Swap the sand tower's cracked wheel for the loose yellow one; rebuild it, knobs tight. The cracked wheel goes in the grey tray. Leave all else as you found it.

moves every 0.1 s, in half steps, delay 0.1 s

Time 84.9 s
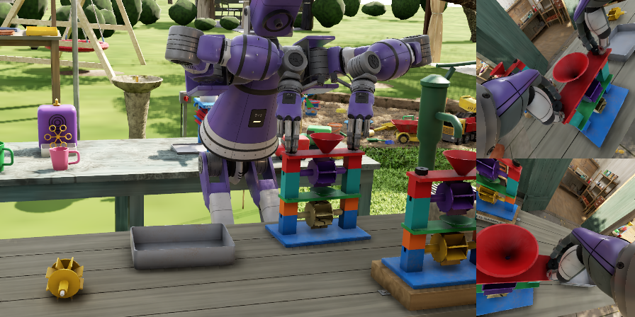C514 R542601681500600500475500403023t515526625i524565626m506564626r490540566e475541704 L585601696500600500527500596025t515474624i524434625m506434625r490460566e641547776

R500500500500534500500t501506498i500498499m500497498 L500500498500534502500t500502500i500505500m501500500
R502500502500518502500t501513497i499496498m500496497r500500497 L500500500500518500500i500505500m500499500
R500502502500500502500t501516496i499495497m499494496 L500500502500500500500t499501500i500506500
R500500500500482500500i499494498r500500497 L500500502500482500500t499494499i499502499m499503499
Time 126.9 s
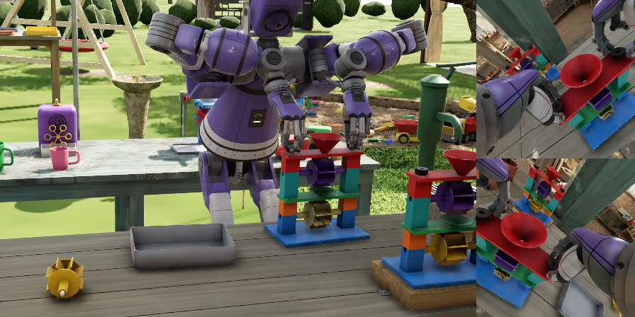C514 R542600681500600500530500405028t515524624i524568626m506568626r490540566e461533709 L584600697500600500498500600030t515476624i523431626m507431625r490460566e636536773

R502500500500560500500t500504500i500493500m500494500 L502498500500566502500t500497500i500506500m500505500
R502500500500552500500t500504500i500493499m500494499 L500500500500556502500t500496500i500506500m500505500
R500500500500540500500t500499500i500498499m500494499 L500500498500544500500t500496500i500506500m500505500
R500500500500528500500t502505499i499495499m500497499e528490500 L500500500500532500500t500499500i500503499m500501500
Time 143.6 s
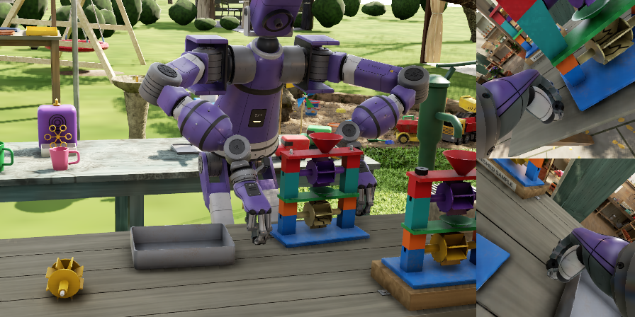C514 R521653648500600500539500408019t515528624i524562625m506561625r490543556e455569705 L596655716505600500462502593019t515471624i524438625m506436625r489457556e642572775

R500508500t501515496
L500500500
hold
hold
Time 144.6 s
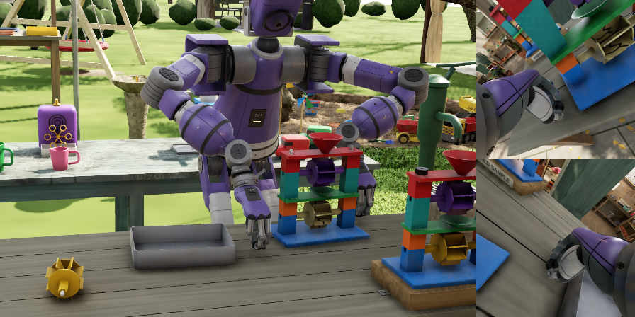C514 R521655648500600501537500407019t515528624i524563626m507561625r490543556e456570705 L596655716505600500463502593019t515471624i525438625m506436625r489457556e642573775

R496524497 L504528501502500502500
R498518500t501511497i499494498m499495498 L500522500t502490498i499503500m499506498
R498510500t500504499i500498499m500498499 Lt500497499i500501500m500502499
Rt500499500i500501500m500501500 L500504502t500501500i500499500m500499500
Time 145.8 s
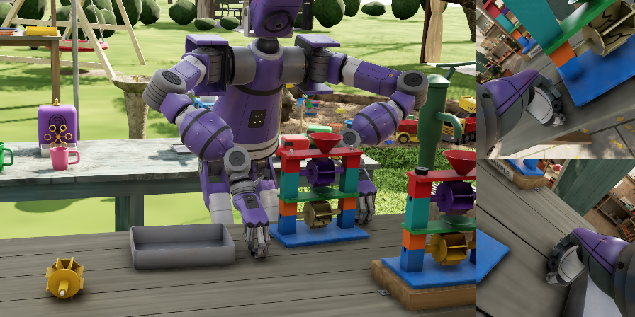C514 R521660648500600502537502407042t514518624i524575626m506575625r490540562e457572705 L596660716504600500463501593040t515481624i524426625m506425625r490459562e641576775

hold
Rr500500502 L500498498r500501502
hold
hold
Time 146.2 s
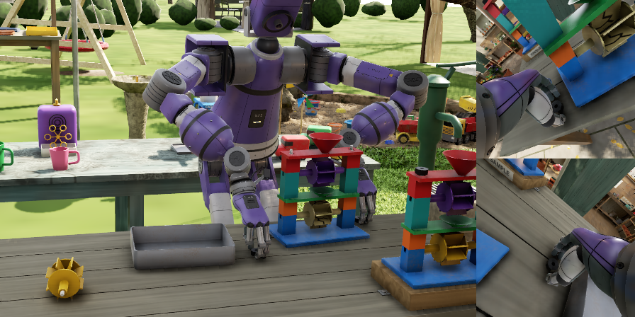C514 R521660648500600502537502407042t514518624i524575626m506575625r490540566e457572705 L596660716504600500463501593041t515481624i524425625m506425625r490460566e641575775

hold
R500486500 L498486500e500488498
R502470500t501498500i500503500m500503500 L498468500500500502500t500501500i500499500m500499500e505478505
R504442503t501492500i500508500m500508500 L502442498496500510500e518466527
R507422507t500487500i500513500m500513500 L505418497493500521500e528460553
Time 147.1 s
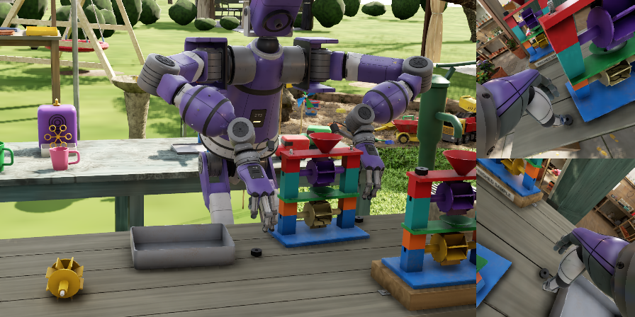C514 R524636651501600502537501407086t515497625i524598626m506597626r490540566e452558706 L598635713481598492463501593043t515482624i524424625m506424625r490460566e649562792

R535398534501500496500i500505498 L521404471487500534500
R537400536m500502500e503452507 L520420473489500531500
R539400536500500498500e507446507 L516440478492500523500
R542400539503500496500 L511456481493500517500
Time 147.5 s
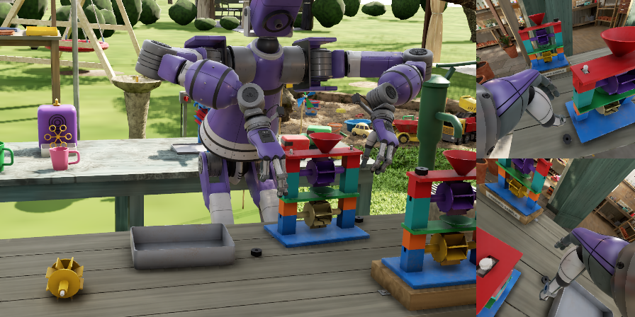C514 R531615658503600502537500407096t515488623i523601626m507606625r490540566e452547708 L601616707460590484463500593043t515482624i524424625m506424625r490460566e650558801

R544408541 L508476489496500510500
R550408544501500496500 L505484491497500506500
R553414547e534452503
R559422550502500498500e542452503
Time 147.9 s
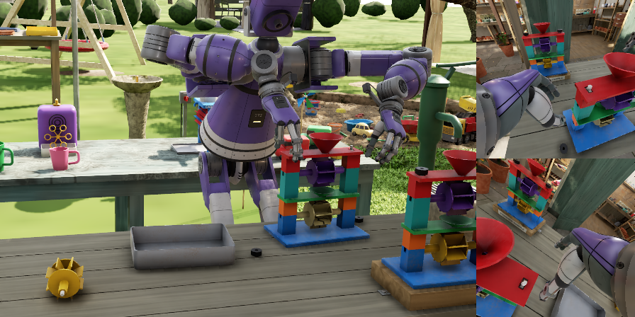C514 R541596667506600503537500407096t515488623i523601626m507606626r490540566e457538708 L602611705454587482463500593043t515482624i524424625m506424625r490460566e650558802

R568430555502500498500e552452502 L500500500
R570450556500500498500e557462501
R568472555501500496500e557474499
R561498548e553486496
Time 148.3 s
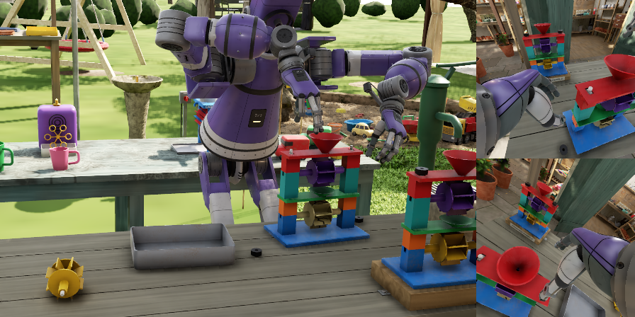C514 R555583678507600503537500407096t515488623i523601626m507606626r490540566e468530709 L602611704454587481463500593043t515482624i524424625m506424625r490460566e650558802

R547516536
R531522521
R515520510500500498500
R505516505
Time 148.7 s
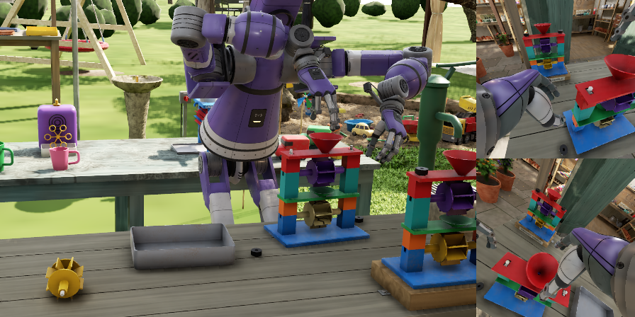C514 R563585685508600503537500407096t515488623i523601626m507606626r490540566e474530708 L602611704454587481463500593043t515482624i524424625m506424625r490460566e650557802

hold
R500504500
hold
hold
hold
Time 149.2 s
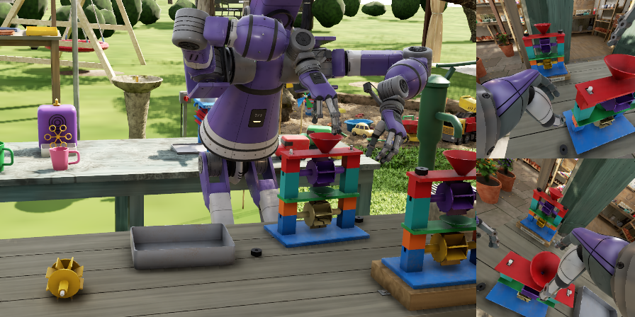C514 R564587685509600504537500407096t515488623i523601626m507606626r490540566e474531708 L602611704454587481463500593043t515482624i524424625m506424625r490460566e650557802

R500512498
R503522496
R502530498
R504528501t500509502i501500500m500497500
R502524500t500511502i500498500m500495500
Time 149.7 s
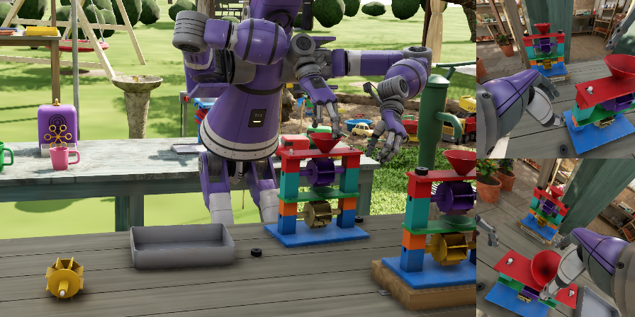C514 R564591685509600504537500407096t515488623i523601626m507606626r490540566e475534706 L602611704454587481463500593043t515482624i524424625m506424625r490460566e650557802

R502514500i500498500
R500508500t500506500i500501499m500496500
Rt500499500i500507498m500496500
Rt500499500m500496500
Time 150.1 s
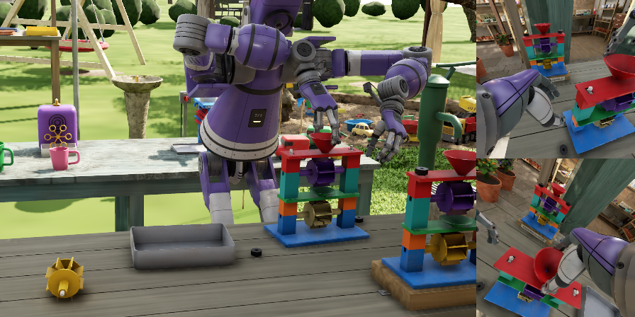C514 R564594685509600503537500407086t515497624i523597627m506600625r490540566e476535706 L602611705454587481463500593043t515482624i524424625m506424625r490460566e650557802

Rm500495500
Rm500495500
Rm500495500
Rm500495500
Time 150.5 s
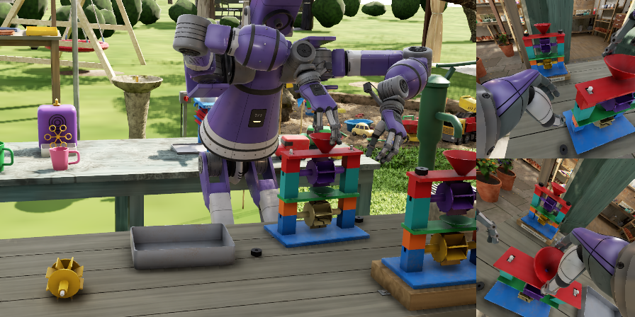C514 R564594685509600504537500407087t515496624i523602626m506594625r490540566e476535706 L602611704454587481463500593043t515482624i524424625m506424625r490460566e650557802

Rm500495500
Rt500504501i500501500m500499500
Rt500514502i500496501m500496500r500500498
Rt501523501i500492502m500492499r500500497
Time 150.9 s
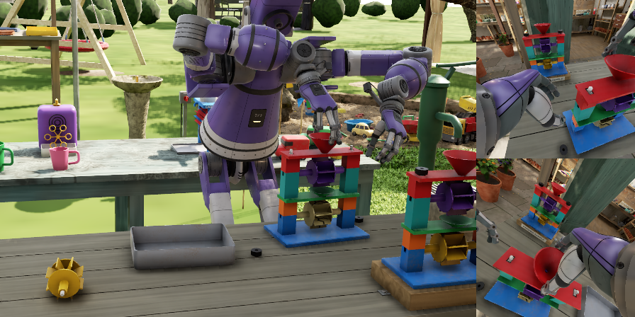C514 R564594685509600504537500407084t515498625i523601626m506592626r490540565e476535706 L602611704454587481463500593043t515482624i524424625m506424625r490460566e650557802

Rt501523501i500491502m500489499r500500497
Rt501521500i500493501m500487498r500500497
R500498498r500500497
R500486498t500520500r500500497e501486506
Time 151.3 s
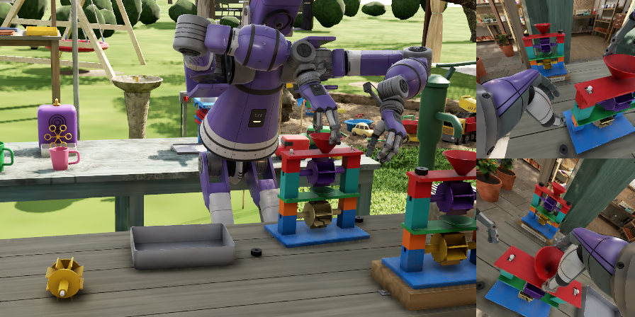C514 R564594685509600504537500407079t515500625i523596627m506592625r490540561e476535706 L602611705454587481463500593043t515482624i524424625m506424625r490460566e650557802

R500470500r500500497
R502452500
R500444500m500488499r500501498
R500440500
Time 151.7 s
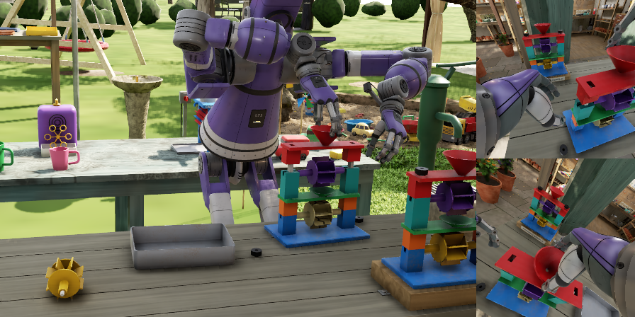C514 R564586685509600504537500407079t515501625i524596627m507592625r490541558e475531708 L602611704454587481463500593043t515482624i524424625m506424625r490460566e650558802

R500440498
R498442488r500501499
R494450473e496482510
R490468450
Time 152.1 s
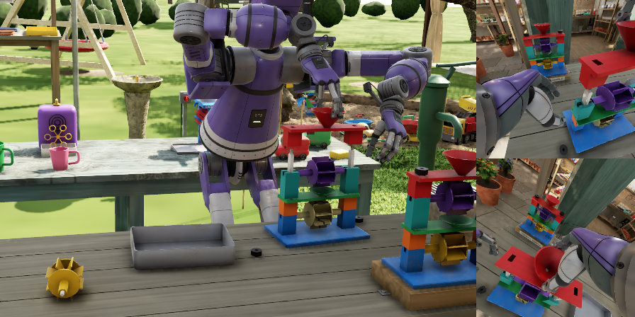C514 R564575683509600504537500407078t515501625i524597627m507592625r490542557e474527710 L602611705454587481463500593043t515482624i524424625m506424625r490460566e650558802

R488492433r499501499
R488528423 L500500500
R488556423
R485580425e501546480
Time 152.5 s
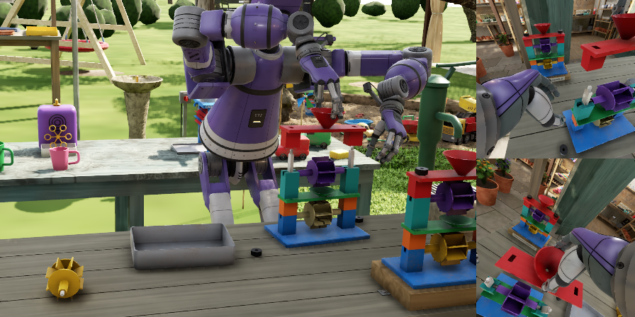C514 R562579668509600504537500407078t515501625i524597627m507592625r489543556e474532707 L602611705454587481463500593043t515482624i524424625m506424625r490460566e650558803

R488588435e501548482
R489596442e503552482
R490598448e507554483
R492604450e508556485
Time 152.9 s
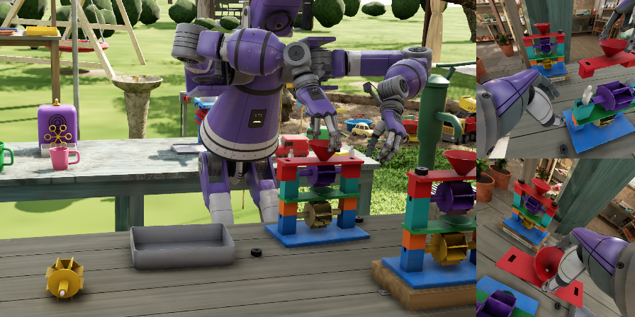C514 R559598655509600504537500407078t515501625i524597627m507592625r489543556e475543703 L602611705454587481463500593043t515482624i524424625m506424625r490460566e650558803

R493602456e512552488
R492604458500498500500e518556489
R494600461e515558492
R493594467e519556493
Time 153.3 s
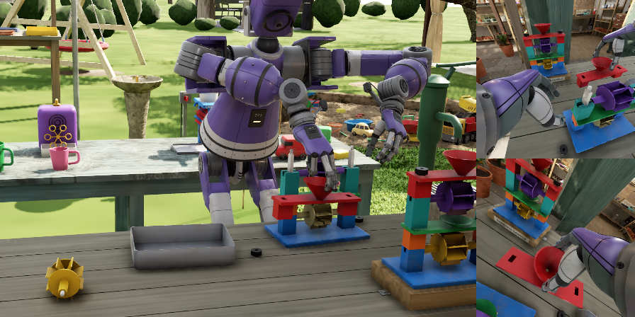C514 R558619646509600504538501407078t515501625i524597627m507592625r489543556e479554701 L602611705454587481463500593043t515482624i524424625m506424625r490460566e650558803

R496582475e517548497
R498560486e514534498
R499542492
R499526496
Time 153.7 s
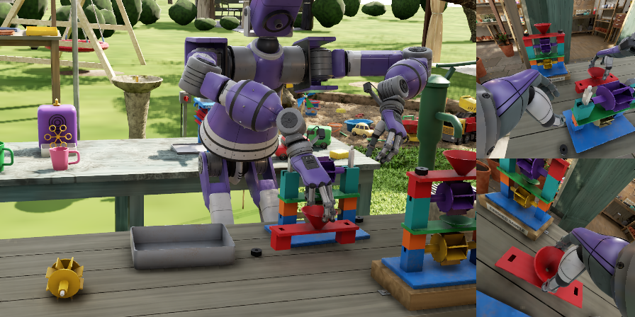C514 R557633642509600504538500407078t515501625i524597627m507592625r489543556e482562700 L602611705454587481463500593043t515482624i524424625m506424625r490460566e650557803

R500518500
hold
R500502500
hold
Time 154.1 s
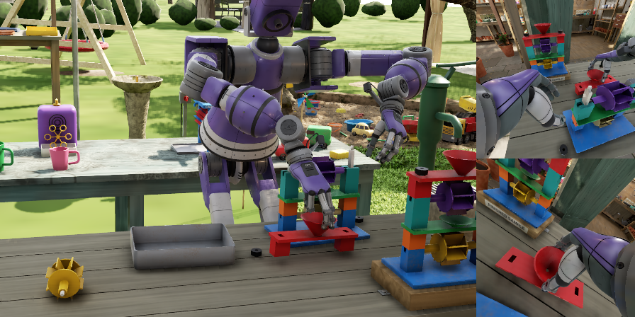C514 R557636642509600504538500407078t515501625i524597627m507592625r489543556e482564700 L602611705454587481463500593043t515482624i524424625m506424625r490460566e650558803

hold
R500498500
hold
hold
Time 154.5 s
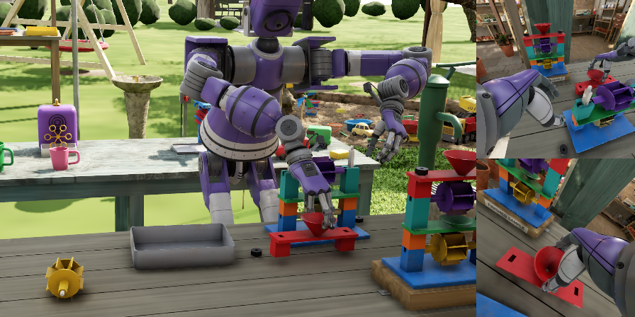C514 R557636642509600504538500407078t515501625i524597627m507592625r489543556e482564700 L602611705454587481463500593043t515482624i524424625m506424625r490460566e650558803

hold
R498506500500500498500
R498512500503500496500
R496518501503498494500
R498518502503498496500
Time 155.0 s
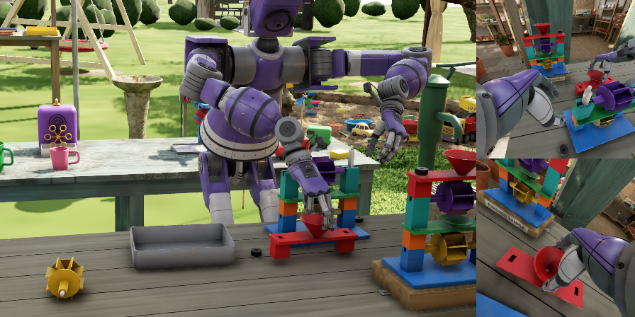C514 R557637642511599505538501407078t515501625i524597627m507592625r489543556e481566700 L602611705454587481463500593043t515482624i524424625m506424625r490460566e650558803

R498514500
R500510500t500515501i500496501m500490500
R500506500t500505500i500499500m500497500
Rt500499500i500501500m500501500
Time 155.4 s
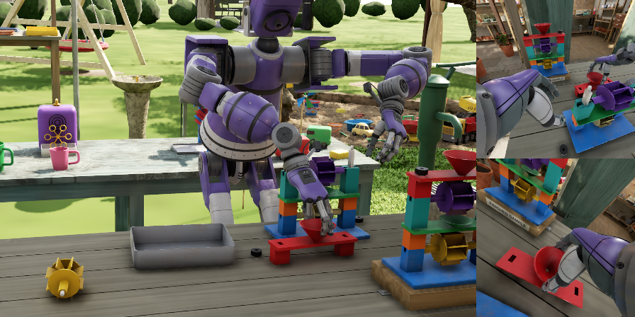C514 R557640642512599506539501408079t515501625i524597627m507592625r489543556e481567701 L602611705454587481463500593043t515482624i524424625m506424625r490460566e650558803

Rt500499500i500501500m500501500
Rt500499500i500502500m500501500
Rt500498501i500502500m500502500
Rt500494500i500503499m500507500r500499502
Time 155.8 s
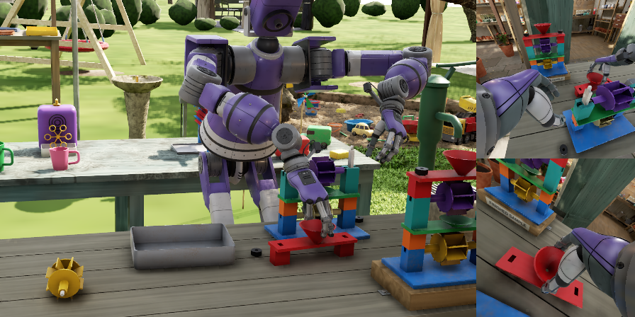C514 R557640642512599506538501408085t515497625i524600626m507595625r489543556e481567701 L602611705454587481463500593043t515482624i524424625m506424625r490460566e650558803

Rt500491498i500504499m500513500r500499505
Ri500505498m500510500r501497506
Ri500505498r501498506
Rr501499505
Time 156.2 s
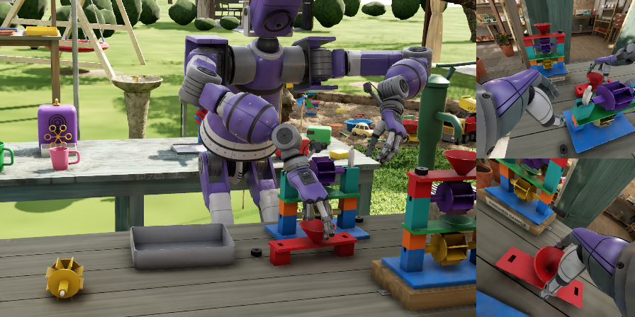C514 R557640642512599506538501408096t515489623i523601626m507606625r490540562e481567701 L602611705454587481463500593043t515482624i524424625m506424625r490460566e650558803

Rt500499500
Rr500500502
Lt500502500i500498500m500499500
R498490500 L498490500500500498500t500508500i500493500m500493500
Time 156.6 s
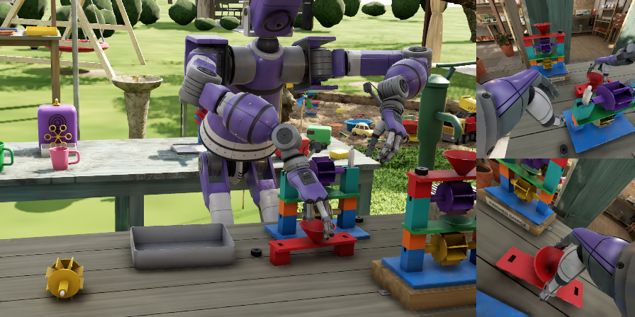C514 R557640642512599506538501408096t515488623i523601626m507607625r490540566e481567701 L602611705454587481463500593044t515482624i524424625m506424625r490460566e650558803

R496478499t500501500i500502499m500499500 L494476497503500494500t500513500i500487500m500488500
R491460503501500496500t500506501i500497499m500493500 L479454491506500489500t500516500i500484500m500484500
R482452509503500492500t500511501i500492499m500488500 L460438486507500483500t500517500i500485500m500483500
R464440523504502488500t500515501i500492499m500488500e434462506 L435434476510498477500t500513500i500488500m500487500e476442421
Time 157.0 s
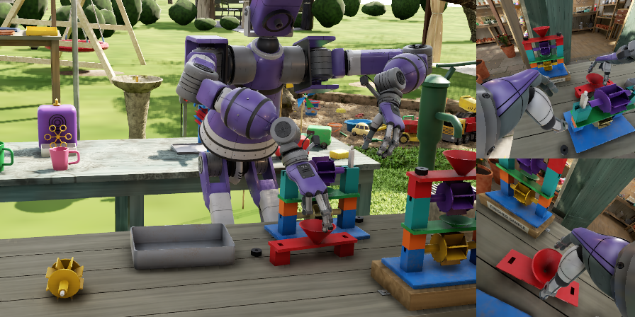C514 R555633643514599506538500408088t515494624i523596626m507600625r490540566e477564701 L599603703460590484463500593079t515500624i524406625m506406625r490460566e649553797

R447438540506502485500t500513500i501490499m500488500e411460512 L414444466510498475500t500507500e456428392
R435436555507502481500t500512500i501488500m500488500e393466522 L399464460511498471500
R430442562509502479500t500513500i500487500m500488500e388478533 L395488457511498471500
R428448570510500477500t500506500i500494500m500488500e379488546 L401510460510498475500
